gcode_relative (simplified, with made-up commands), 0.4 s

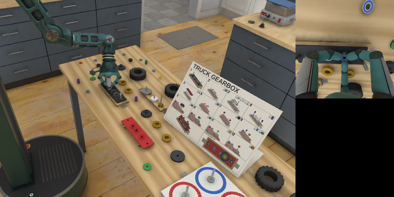R 442 -95 21, 0 -1 -100, 31 95 -1, 16, tips 0 -17 135, 14 8 136, -14 8 136. Base. Camera 144 -1164 836, 34 70 -63, 91 -40 5

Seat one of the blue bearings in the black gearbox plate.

G91 G1 X0.0 Y0.3 Z4.8 A0.0 B0.0 C0.0 S22.6
M100 (thumb) 0.0 -7.3 2.1
M100 (index) 8.0 6.0 3.1
M100 (middle) -8.2 6.1 3.1
